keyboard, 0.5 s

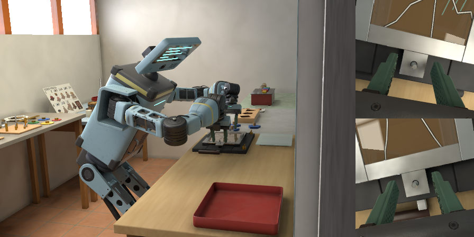R 182 474 1856, 10 93 34, 95 1 -30, 48. L 267 475 2132, -10 94 -32, -96 0 30, 48. Base. Camera 533, -1 19 98, 100 4 0

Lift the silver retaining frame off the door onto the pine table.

R> f11 L> f9
